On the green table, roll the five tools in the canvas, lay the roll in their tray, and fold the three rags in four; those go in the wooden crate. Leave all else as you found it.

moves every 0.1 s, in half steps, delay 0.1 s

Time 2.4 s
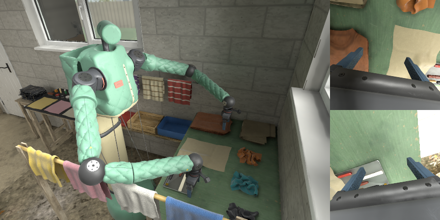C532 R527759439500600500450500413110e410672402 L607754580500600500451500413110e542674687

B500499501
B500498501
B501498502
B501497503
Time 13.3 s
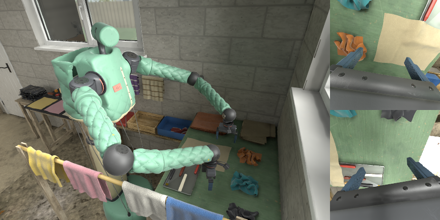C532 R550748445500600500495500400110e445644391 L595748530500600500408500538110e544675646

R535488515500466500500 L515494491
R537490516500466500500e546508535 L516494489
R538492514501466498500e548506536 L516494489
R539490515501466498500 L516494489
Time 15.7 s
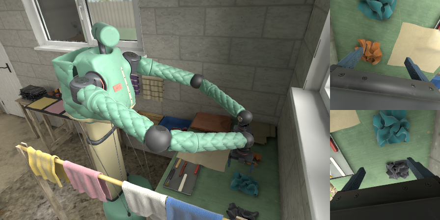C532 R597743460500600500592500461110e480646424 L615745517500600500408500539110e549672625

R496496498 L496498498
hold
L496496498
hold
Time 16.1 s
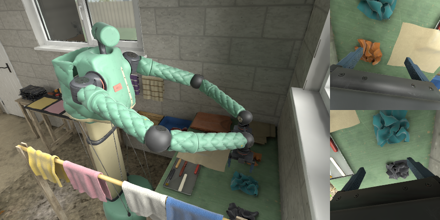C532 R597743460500600500592500461110e480646423 L615746517500600500408500539110e549672625

hold
Re513528525
Re505556524
Re499578523
Re495586526
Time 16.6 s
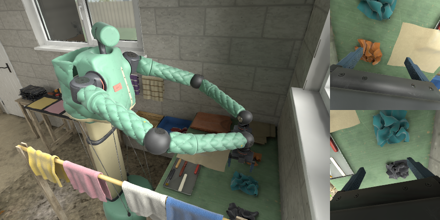C532 R597743460500600500592500461110e478653423 L615746517500600500408500539110e549672625

Re497584532
Re499580537
Re500580541
Re502578546
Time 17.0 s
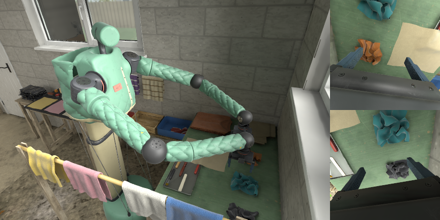C532 R597743459500600500592500461110e475665424 L615746517500600500408500539110e549672625

Re504572552
Re505568554
Re508564558
R497498501e508562562
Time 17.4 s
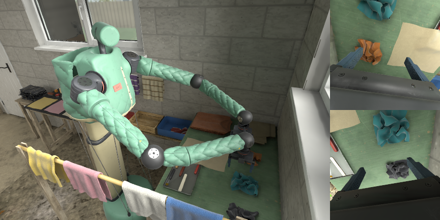C532 R597743459500600500592500461110e471684431 L615746517500600500408500539110e549672625

Re511554566
Re512552568
Re514546569
Re515542572
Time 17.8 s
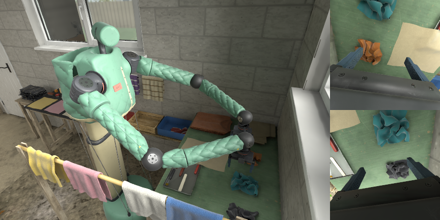C532 R597743459500600500592500461110e470696441 L615746517500600500408500539110e549672625

Re517536573
Re518532575
Re520526576
Re523520578
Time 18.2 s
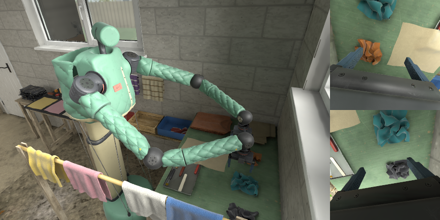C532 R597743459500600500592500461110e470704451 L615746517500600500408500539110e549672625

Re523516578
Re526510576
Re528504577
Re529498575
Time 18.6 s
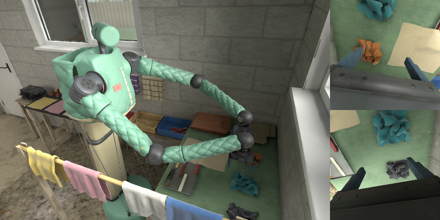C532 R596743459500600500592500461110e471711465 L615746517500600500408500539110e549672625

Re531492574
Re528486558
hold
hold
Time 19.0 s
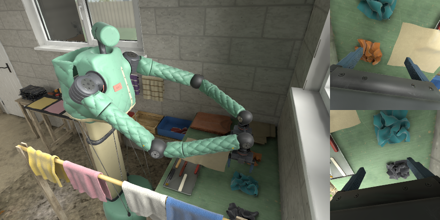C532 R596744460500600500592500461110e473714480 L615746517500600500408500539110e549672624

hold
hold
hold
Le492524473
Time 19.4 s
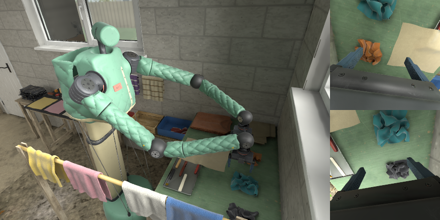C532 R597743459500600500592500461110e473714480 L615746517500600500408500539110e549672624

Le483550469
L496498498e476564466
R496496498 Le471568461
Le471564457
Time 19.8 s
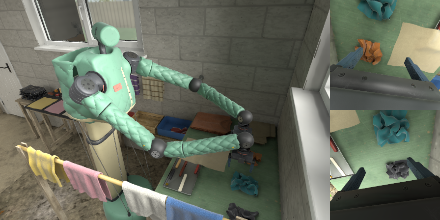C532 R597743460500600500592500461110e473714480 L615746517500600500408500538110e544683623

Le468564453
Le469560452
Le468556449
Le466552446
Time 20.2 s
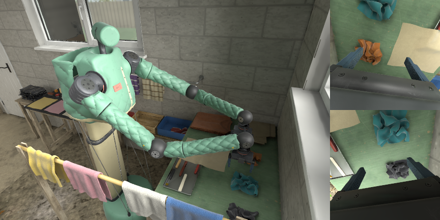C532 R597743459500600500592500461110e473715480 L615746517500600500408500539110e537696618

Le466548442
Le465546439
Le466542437
Le469534436
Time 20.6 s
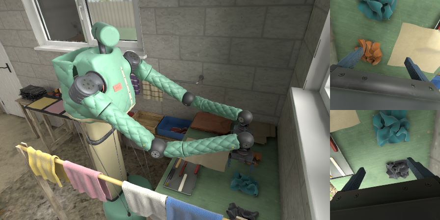C532 R597743460500600500592500461110e473714480 L615746517500600500408500539110e531705612

L496496498e479520447
Le495502467
hold
hold
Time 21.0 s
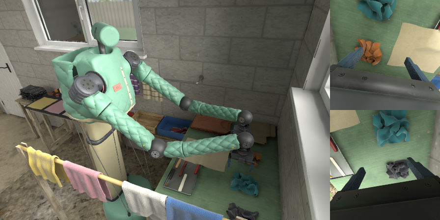C532 R597743459500600500592500461110e473714480 L615746517500600500408500539110e525711606

hold
hold
B501501500
B505502500
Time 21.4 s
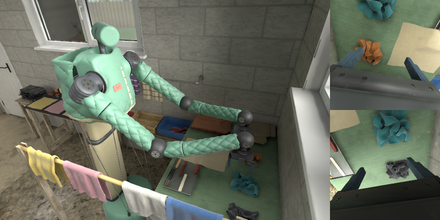C532 R597743460500600500592500461110e473714480 L615746517500600500408500539110e526711606

B509504500
B513506500
B516508500
B519510500
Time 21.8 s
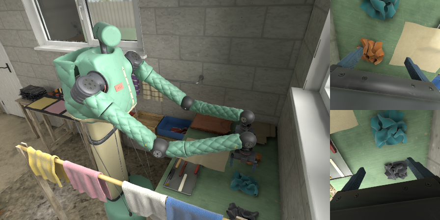C532 R602743460500600500592500461110e479714481 L621746517500600500408500539110e531711605

B521511500
B522512500
B523512500
B523511500
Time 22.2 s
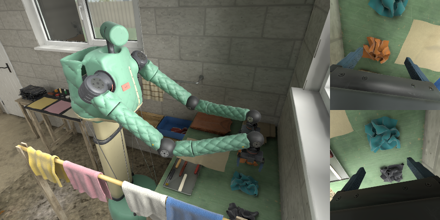C532 R613743461500600500592500461110e489714482 L631746518500600500408500539110e541711607

B522511501
B520510501
B516508500
B513506500
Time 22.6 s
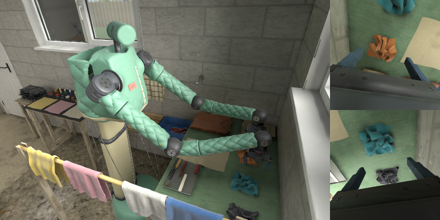C532 R621743461500600500592500461110e496714482 L640746519500600500408500538110e549711607

B509505500
B505503500
hold
hold
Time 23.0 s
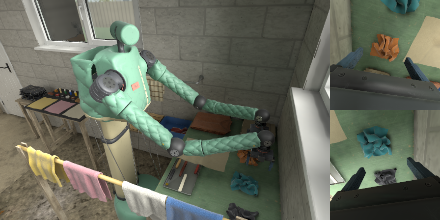C532 R624743462500600500592500461110e500715482 L643746519500600500408500538110e553711608

hold
hold
hold
R496498498 L497498501
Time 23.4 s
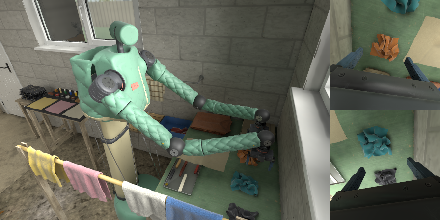C532 R624743462500600500592500461110e501714482 L643746519500600500408500538110e553711608

L494498499
R496496500 L489500500
L483504499500502500500
L478512501498504499500e489510484
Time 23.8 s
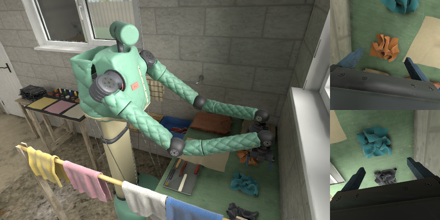C532 R624743462500600500592500461110e501715482 L642747519500600500408500539110e552712608

R496496498 L473518502497504501500e481518483
L467522501497504501500e478524484
L462524501497504501500e475528487
L456528505497504501500e467532490
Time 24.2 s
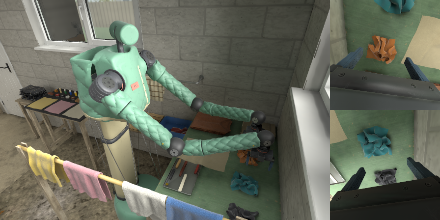C532 R624743462500600500592500461110e501715482 L636751520500600498409500542110e546719609

L450532509497504501500e460536492
L447534512498504499500e457540494
L443534517498506499500e451544497
L441536520497504501500e446546499
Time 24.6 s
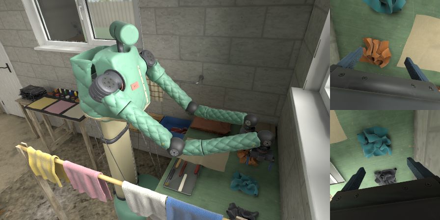C532 R624743462500600500592500461110e501714482 L625759522499600496411501545110e535729611

L441536527497504501500e441546501
L439536530497502501500e437546504
L436536538497502501500e432544506
L435534544e429542509
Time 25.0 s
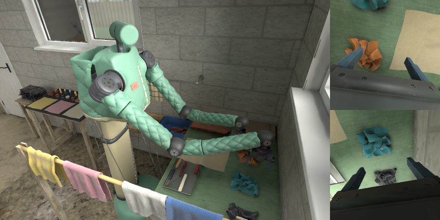C532 R624743462500600500592500461110e501714482 L615766528499600494411501546110e524738613

L436532549e426540510
L434532552500500500500e424540511
L434530557500498500500e423538513
L437528560501498498500e423532513
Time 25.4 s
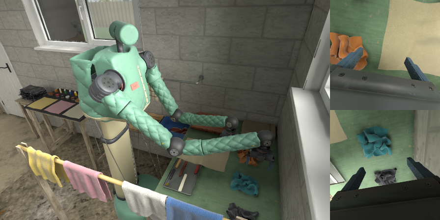C532 R624743462500600500592500461110e501714482 L602773538498600493411502546110e507748617

L437526565503496499500e422530514
L439522565e427524512
L439520565504496500500e429522513
L442516564504496500500e434516513
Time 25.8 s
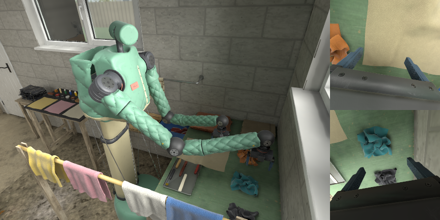C532 R624743462500600500592500461110e501714482 L588779554499600494410502544110e484756623

L445512561504496500500e440514513
L450510561504496500500e442510512
L454510556504496500500e448508510
L459506550504496500500e457506508
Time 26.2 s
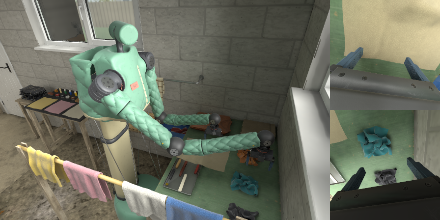C532 R624743462500600500592500461110e501714482 L579782565500600496409501542110e472758626

L463504545504496500500e464506508
L468502539504496500500e472504505
L474502530e481502503
L481500520e489500500
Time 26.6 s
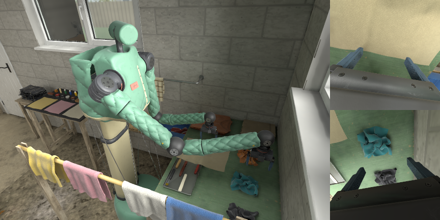C532 R624743462500600500592500461110e501714482 L571783575500600499408500539110e461760629

L486500512502500501500e498500499
L493498506e506500496
hold
L498496499
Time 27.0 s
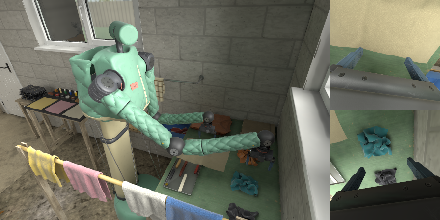C532 R624743462500600500592500461110e501714482 L570784577500600500408500539110e459760630

hold
hold
L496514498
L496538498
L498550499
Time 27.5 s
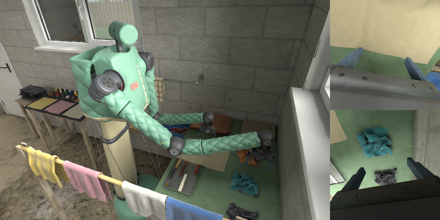C532 R624743462500600500592500461110e501714482 L570786577499600500408500539110e459760630

L498546499
L498538499
L497530501
L497522501
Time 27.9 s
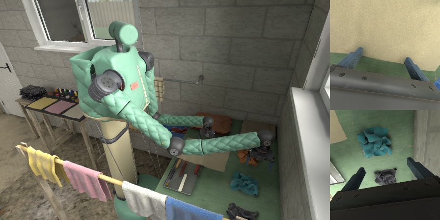C532 R624743462500600500592500461110e501714482 L570796577499600500408500539110e457760631

L496514498e505500489
L496508498
L496506498
hold
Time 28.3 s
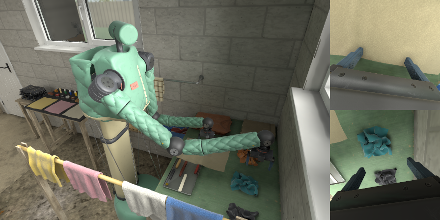C532 R624743462500600500592500461110e501714482 L570798577500600500408500539110e456760630

hold
L500504504500500500500
L502502510
L504502517
L503502519
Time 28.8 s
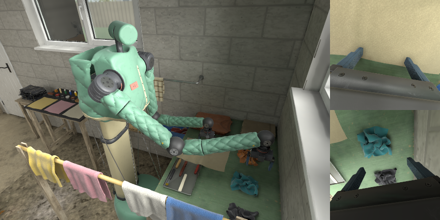C532 R624743462500600500592500461110e501714482 L570798578500600500408500539110e456760631

L504502521
L506502522
L507502525
L507502525
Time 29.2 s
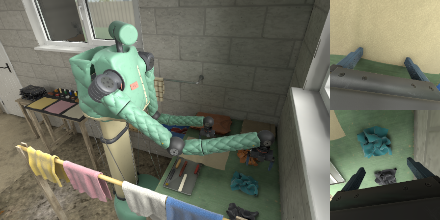C532 R624743462500600500592500461110e501714482 L572798581500600500408500539110e457759633

L508502527
L508502527e514500504
L511502531
L510502533
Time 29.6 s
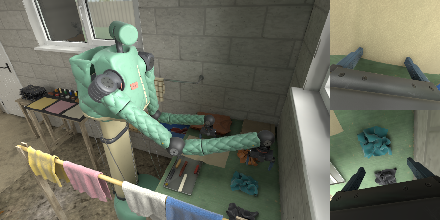C532 R624743462500600500592500461110e501714482 L574798587500600500408500539110e458759636

L511502535
L511502535
L512502538
L512502538
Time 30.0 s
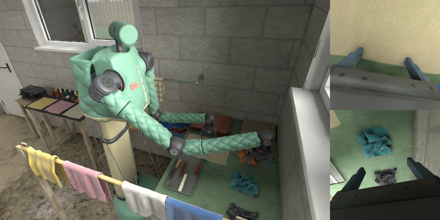C532 R624743462500600500592500461110e501714482 L577798593500600500408500539110e460758640

L513502540e518496510
L514502539
L508502527
hold
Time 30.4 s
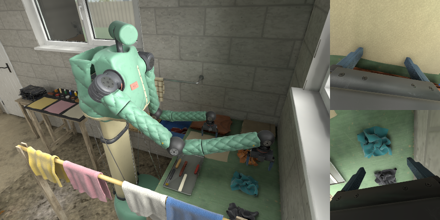C532 R624743462500600500592500461110e501714482 L580798601500600500408500539110e461758643

hold
hold
L500482500
L502460501
L506448502
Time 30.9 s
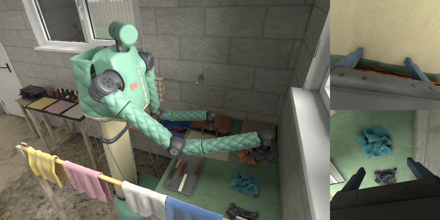C532 R624743462500600500592500461110e501714482 L581797602500600500408500539110e462757644

L506448501
L511454500490498498500e522500485
L520456500483498495500e518502479
L530460502478498495500
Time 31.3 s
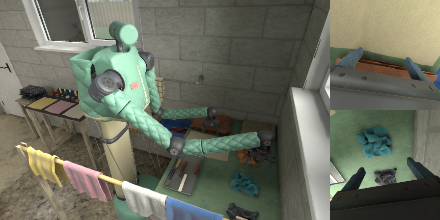C532 R624743462500600500592500461110e501714482 L583788603500600497408501539110e464757644

L539462506476498494500
L550464511475496493500
L557466514477496492500
L565468515479498493500
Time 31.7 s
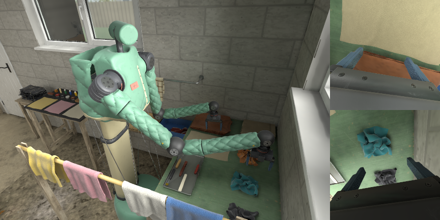C532 R624743462500600500592500461110e501714482 L591780604505598481407511536110e468757642

L570470519476498494500e564490484
L579472523476498494500e571488481
L577476522479498493500
L550482515487498494500
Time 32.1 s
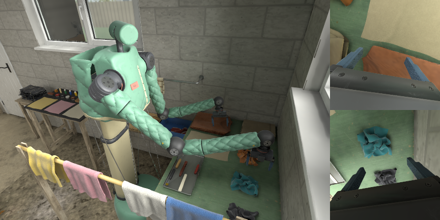C532 R624743462500600500592500461110e501714482 L606775608509593465407521531110e479755639

hold
hold
L496496498
hold
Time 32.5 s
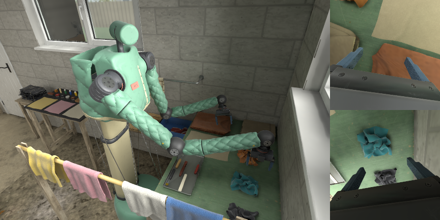C532 R624743462500600500592500461110e501714482 L613773610511591459408524529110e484754639

R496498498
R494502499
R489506500
R482510501
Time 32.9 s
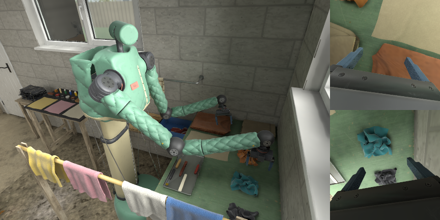C532 R624743462500600500592500461110e501714482 L613773610511591459408525529110e484754639

R476512500499500497500
R470518500
R465522500499500497500
R461526500
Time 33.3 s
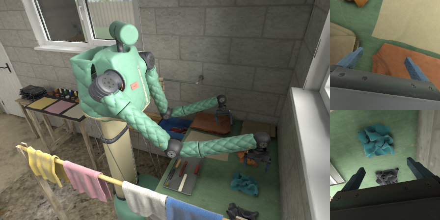C532 R619747462501600499592498461110e495721483 L613773610511591459408525529110e484754639

R455530503499502497500
R448532504499502497500
R444530504500500496500
R437532505500500496500e451540514
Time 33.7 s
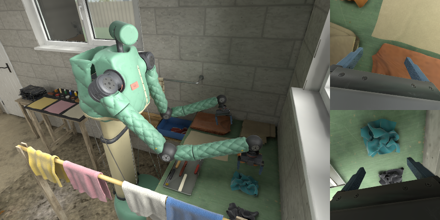C532 R610754463503600498592496461110e484730484 L613773610511591459408525529110e484754639

R431532508e447542516
R425534511499502497500e441544516
R422532510497502497500e434544511
R419528511497500497500e430542511
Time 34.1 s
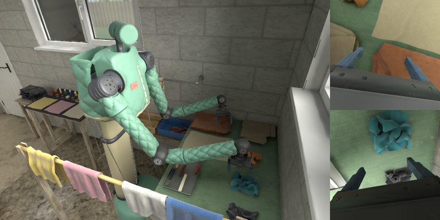C532 R596761465506600497591493460110e470741487 L613773610511591459408525529110e484754639

R412528512497500497500e425542513
R409526515499500497500e421540516
R408520517500500496500e419538517
R405516518498500495500e417534516
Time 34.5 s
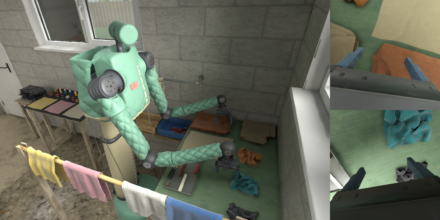C532 R578767468509600496591490460110e451750491 L613773610511591459408525529110e484754639

R403514519e412532517
R402510521499500497500e416526518
R402506521499500497500e414524517
R404502522497500497500e414520517
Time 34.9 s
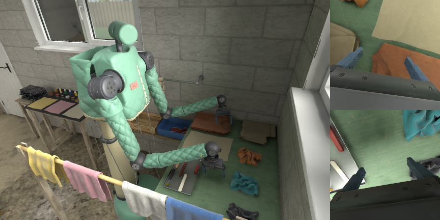C532 R558770472512599494591486460110e431757495 L613773610511591459408525529110e484754639

R406496521497500497500e419516517
R411494520499498497500e423512517
R413492521499498497500e423510517
R418490519499500497500e430506516
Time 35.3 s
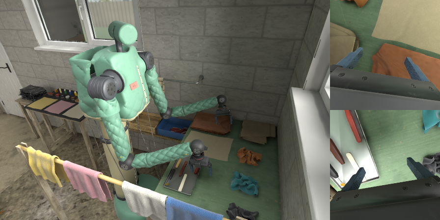C532 R540769477515599493591483461110e412760499 L613773610511591459408525529110e484754639

R422488519499500497500e433504515
R427486517e438502513
R434486517501500498500e445500511
R441486516501500498500e451500512
